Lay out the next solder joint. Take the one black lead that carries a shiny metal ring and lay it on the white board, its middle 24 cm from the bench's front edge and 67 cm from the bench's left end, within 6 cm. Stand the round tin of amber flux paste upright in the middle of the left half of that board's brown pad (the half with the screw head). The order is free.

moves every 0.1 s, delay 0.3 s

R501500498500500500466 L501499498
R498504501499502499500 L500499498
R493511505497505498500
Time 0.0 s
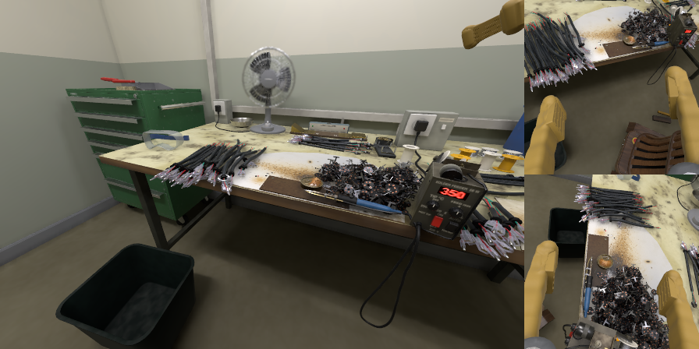C527 R569484323425549545550497587100e636506243 L436483294565549558576465445100e387427189

R486522510494509496500
R481531515491513494500
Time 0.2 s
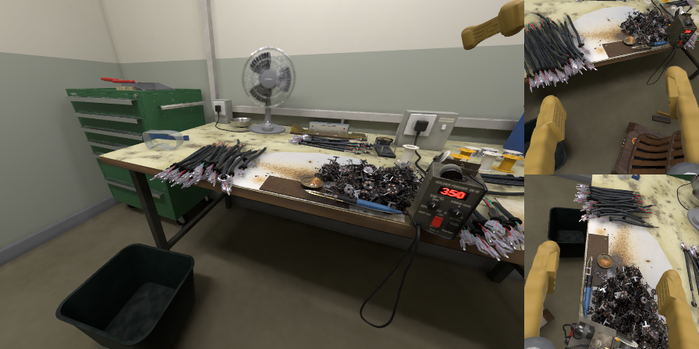C527 R569484323425549545550497587091e636506243 L436483294565549558576465445100e387427189

R476538518489516493500
R474542520488517492500
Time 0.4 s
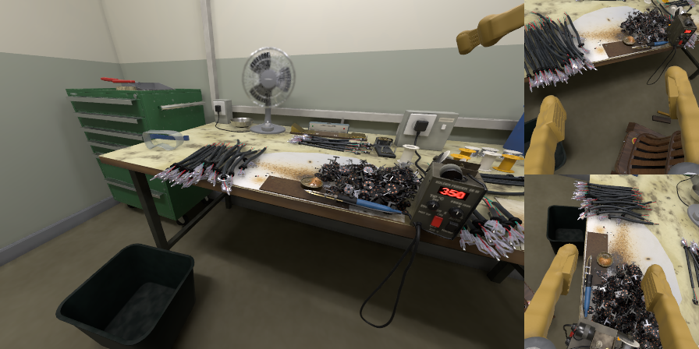C527 R568486324427551546552498585066e636506243 L436483294565549558576465445100e387427189

R473544520488518492500
R473545520488518492500
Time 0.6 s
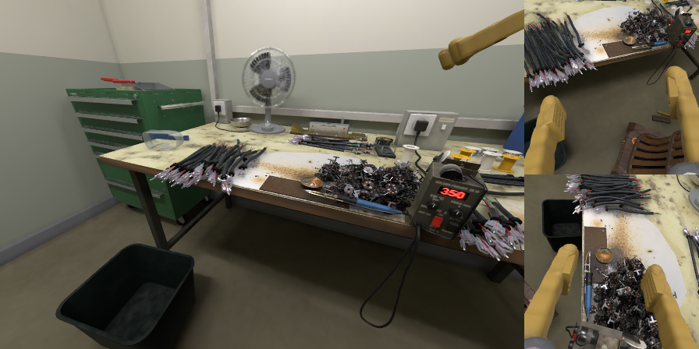C527 R564492327432556548559501581066e637504244 L436483294565549558576465445100e387427189

R473545520488519492500
R473545520488519491500
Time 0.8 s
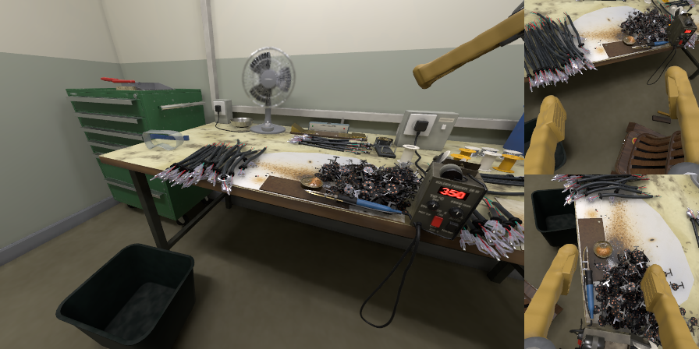C527 R560499331440562550566504575066e638499247 L436483294565549558576465445100e387427189

R473545520488519491500
R473545520488519491500
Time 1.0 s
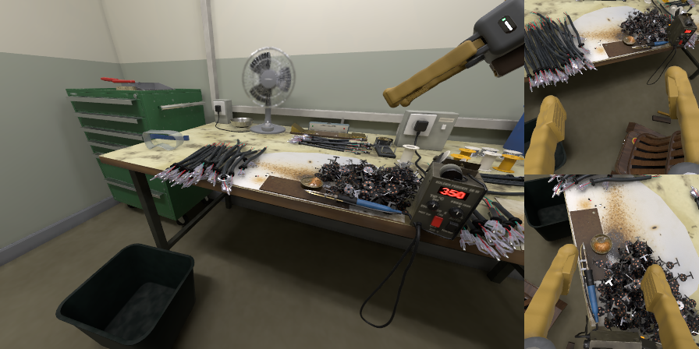C527 R555507335448568551574505567066e639493253 L436483294565549558576465445100e387427189

R472545520488519491500
R472545520488519491500
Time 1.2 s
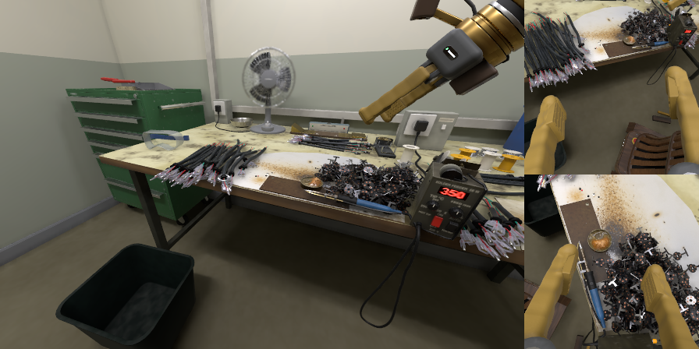C527 R551514338457574551581506559066e638486262 L436483294565549558576465445100e387427189

R473543520488518492500
R475541518489517492500
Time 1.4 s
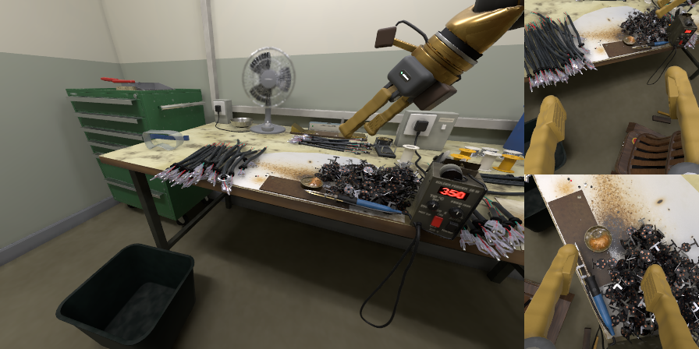C527 R546522342467580550587506549066e634478272 L436483294565549558576465445100e387427189

R479534515491515494500
R483526511493512495500
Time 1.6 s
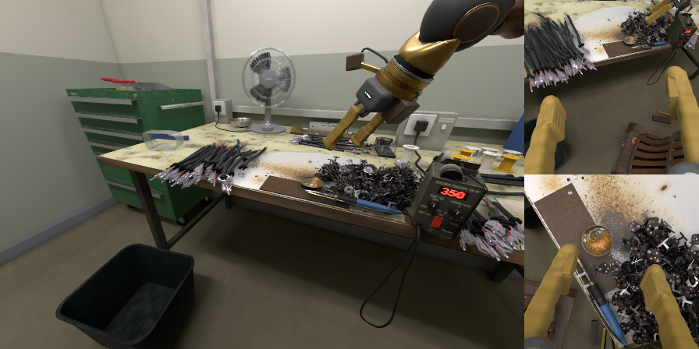C527 R541529345476585547592504539066e627469284 L436483294565549558576465445100e387427189

R488517507495508497500
hold
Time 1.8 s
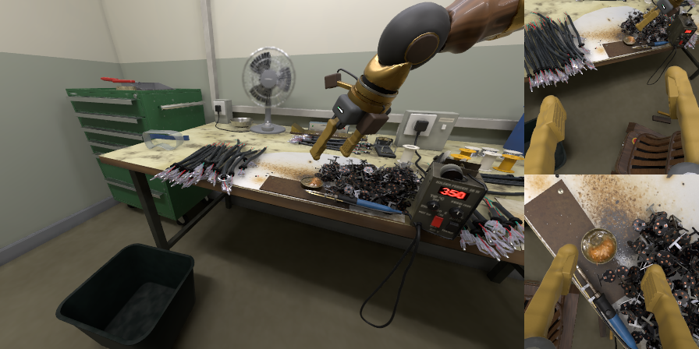C527 R537536348484589543595502530066e617464294 L436483294565549558576465445100e387427189

hold
hold
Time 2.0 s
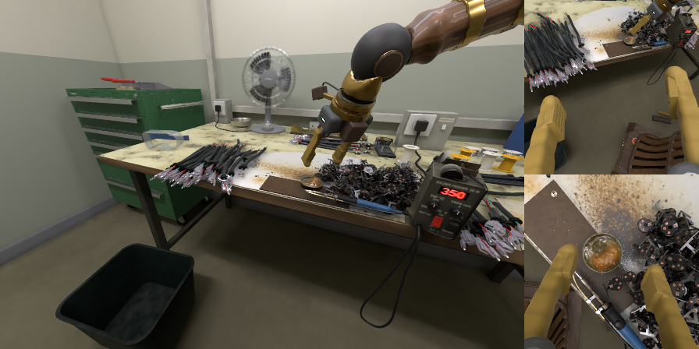C527 R534540350490591541597501524066e609462300 L436483294565549558576465445100e387427189

hold
hold
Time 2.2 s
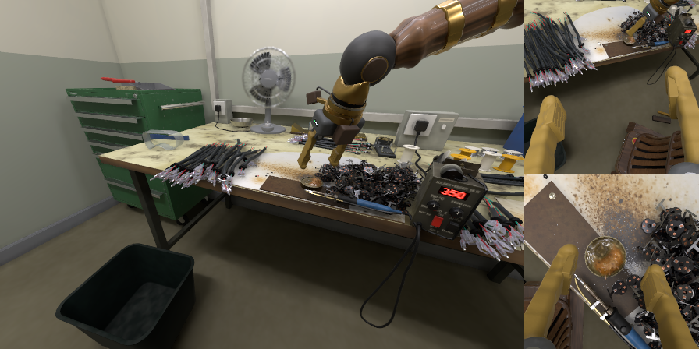C527 R533542351491592539598500522066e605461303 L436483294565549558576465445100e387427189

hold
R502499497
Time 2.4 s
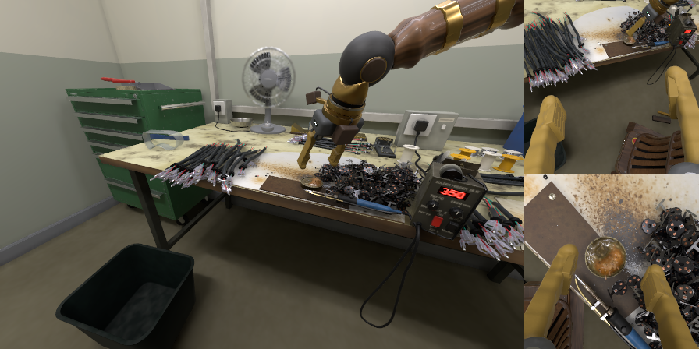C527 R533542351491592539598500522066e605461303 L436483294565549558576465445100e387427189

hold
hold
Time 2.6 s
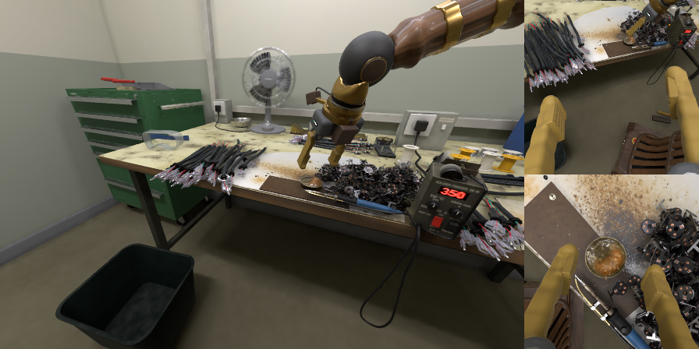C527 R533542351491591539598500522066e605461303 L436483294565549558576465445100e387427189

R502499498
hold
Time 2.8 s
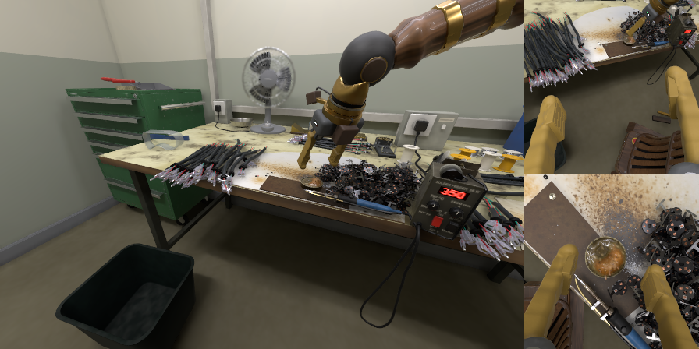C527 R533542351491591539598500522066e605461303 L436483294565549558576465445100e387427189

hold
R499510502500500500497
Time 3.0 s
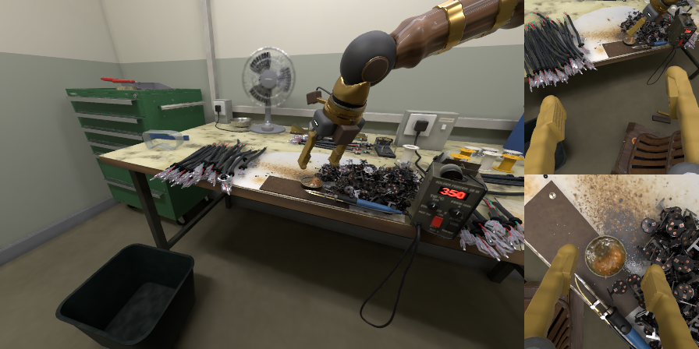C527 R533542351491591539598500522066e605461303 L436483294565549558576465445100e387427189

R497520505500501500500
R496529506
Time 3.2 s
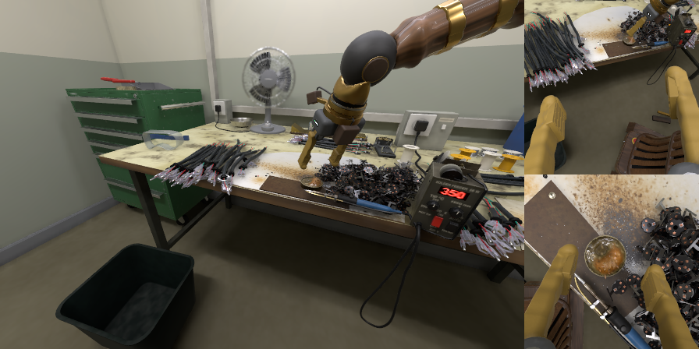C527 R533542351491591539598500522066e606461303 L436483294565549558576465445100e387427189

R496530505
R498528502e479516514
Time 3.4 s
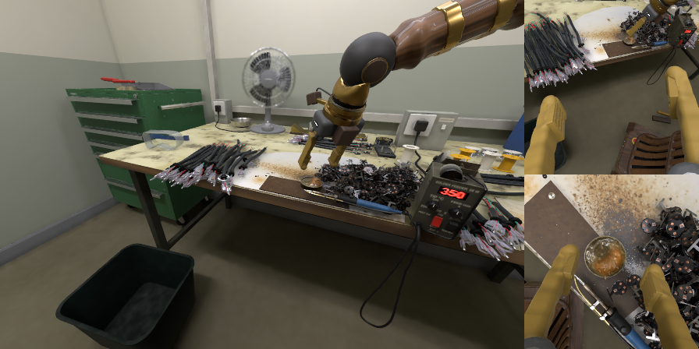C527 R533543351491591539598500522063e605461303 L436483294565549558576465445100e387427189

R500525500e482517512
R501517499
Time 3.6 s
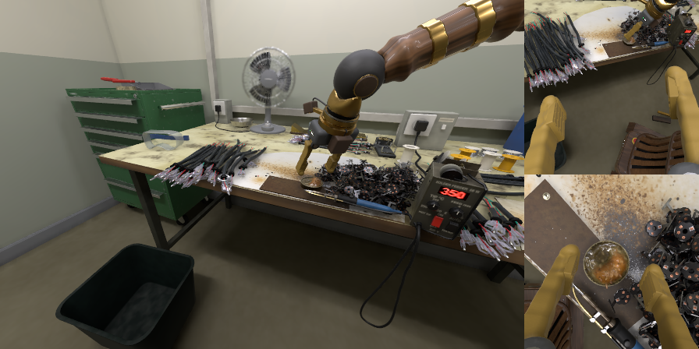C527 R532548353492592539598500521063e603463305 L436483294565549558576465445100e387427189

R501508499
hold
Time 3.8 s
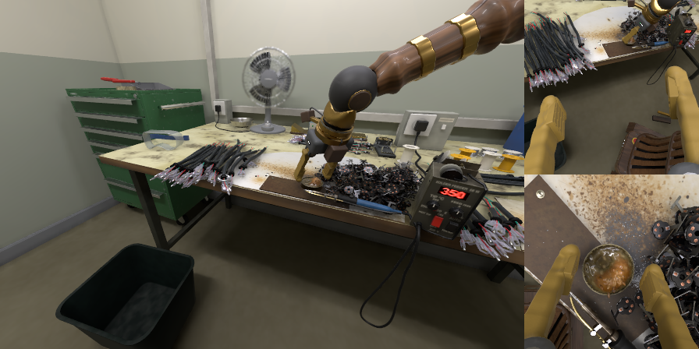C527 R532553354492592539598500521063e601465306 L436483294565549558576465445100e387427189

hold
hold
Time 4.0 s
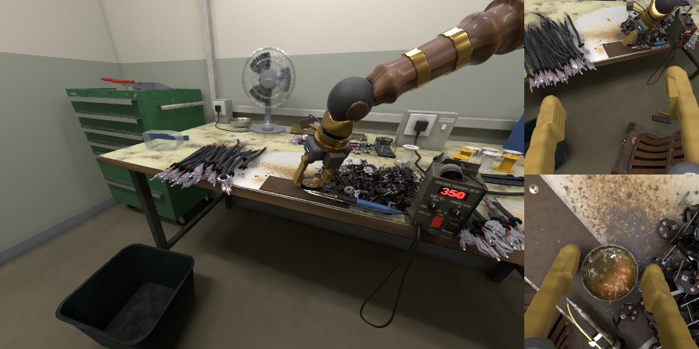C527 R532556354491592539598500521063e600467307 L436483294565549558576465445100e387427189

R501499498500501499460
R501499498500501499460
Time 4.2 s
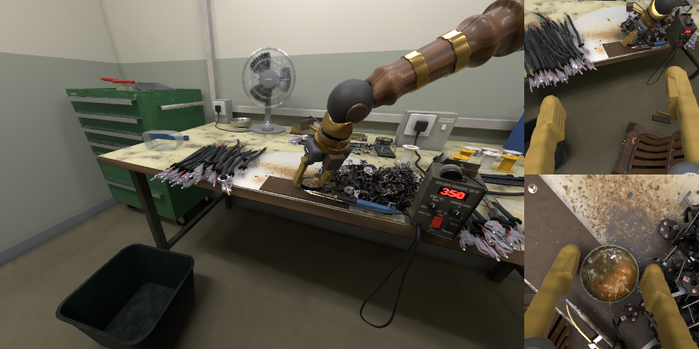C527 R532556354491591539598500521063e600468307 L436483294565549558576465445100e387427189

R501499498500500500460
R501499498500500500490
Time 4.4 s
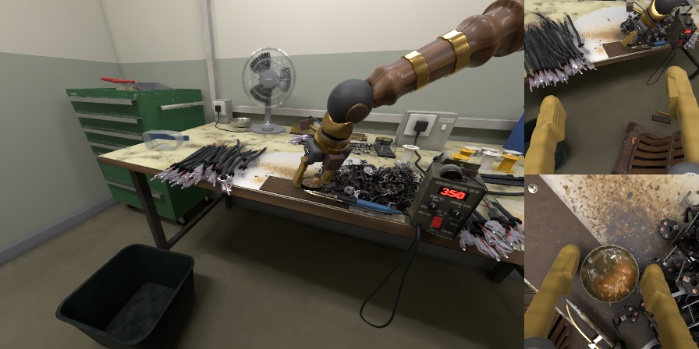C527 R532556354491591539598500521062e600468307 L436483294565549558576465445100e387427189

R501495498500500500490
R499487498500500500490
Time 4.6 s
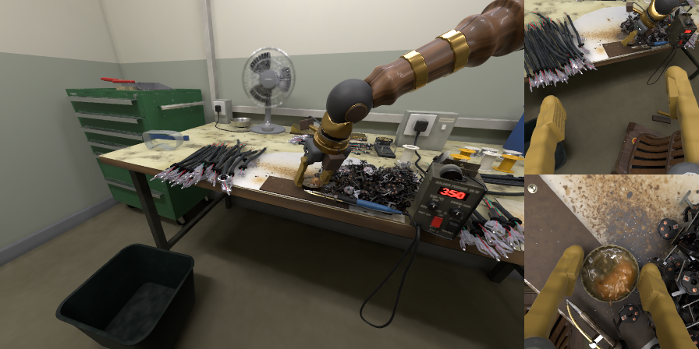C527 R531556354492592539598500520056e600467307 L436483294565549558576465445100e387427189

R496482499
R492482499
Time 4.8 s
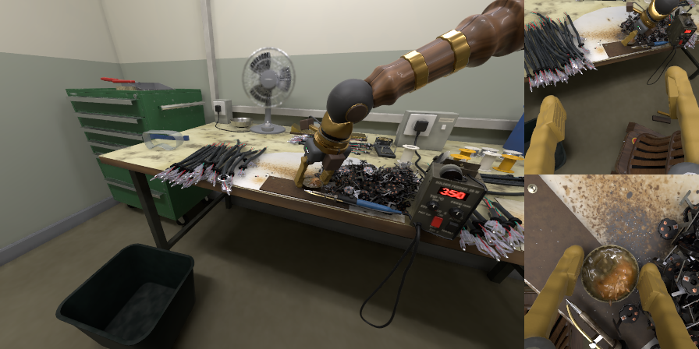C527 R532556354492592539598500520056e600467307 L436483294565549558576465445100e387427189

R491487499
R493493499
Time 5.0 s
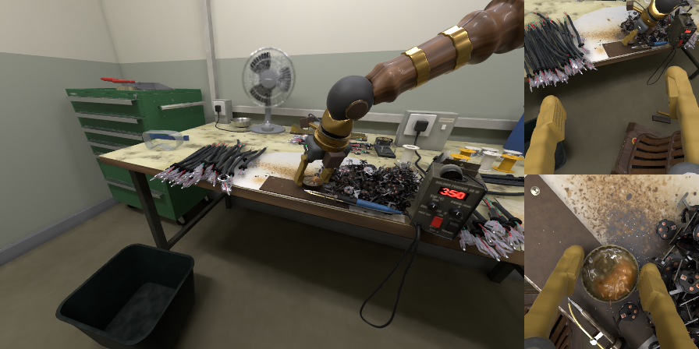C527 R531554354492592539598500520055e600467307 L436483294565549558576465445100e387427189

hold
hold
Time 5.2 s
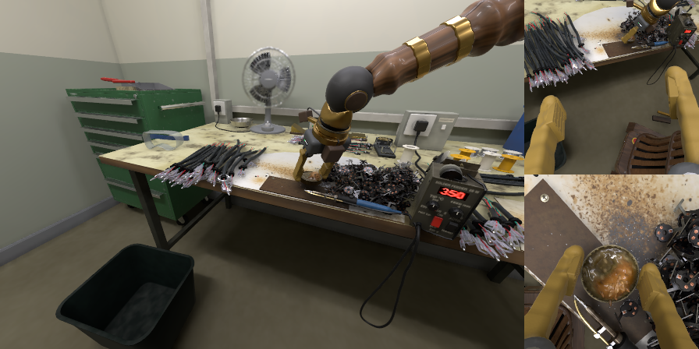C527 R530551354492592539598500520055e600465307 L436483294565549558576465445100e387427189

hold
hold
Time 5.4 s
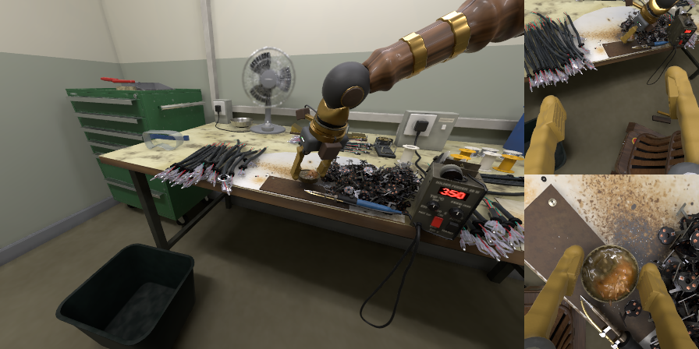C527 R529551354492592539598500520055e599465307 L436483294565549558576465445100e387427189

R492500499
R482501500
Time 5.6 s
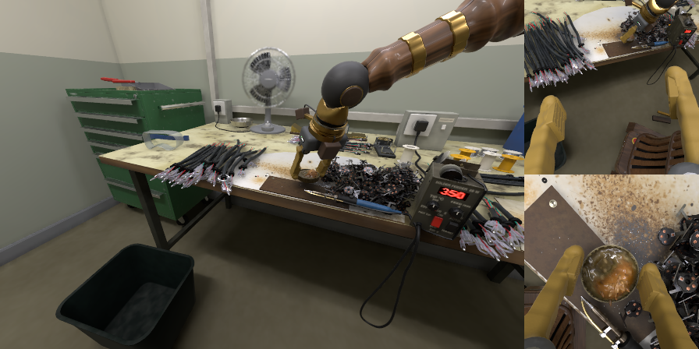C527 R528550354492592539598500520055e598464308 L436483294565549558576465445100e387427189

R470502501
R465503502
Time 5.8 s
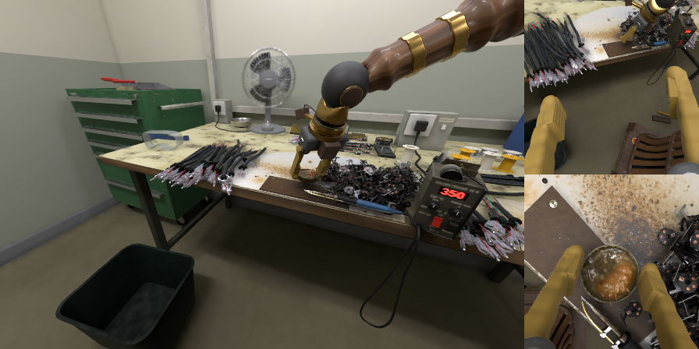C527 R528550354492592539598500520055e598464308 L436483294565549558576465445100e387427189

R469506501
R477509501
